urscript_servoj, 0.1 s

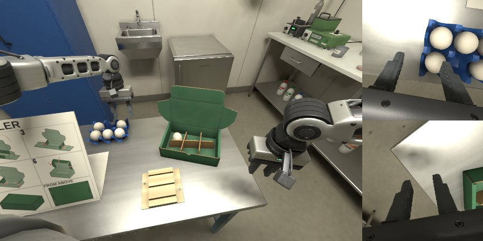R joints 102 40 -115 121 86 -70 76, 363 -138 142, 4 0 -100, -8 100 0, 30. L joints 88 51 -106 64 103 -82 32, 492 384 110, -17 -8 -98, -36 93 -1, 53. Torso joints 475. Base. Head 16 45. Camera 118 22 531, 68 19 -71, 27 -96 0
servoj([1.7737, 0.7062, -2.0154, 2.1193, 1.5029, -1.2142, 1.3201]) # right
rq_move(185) # right
servoj([1.5283, 0.8867, -1.8470, 1.1184, 1.7986, -1.4294, 0.5584]) # left
rq_move(131) # left
set_torso([0.475])
set_base([0.000, 0.000, 0.0000])
set_head([0.2754, 0.7831])

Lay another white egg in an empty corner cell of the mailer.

servoj([1.7757, 0.7071, -2.0143, 2.1209, 1.5051, -1.2160, 1.3197]) # right
servoj([1.4924, 0.8067, -1.8377, 0.8463, 1.8485, -1.5168, 0.4150]) # left
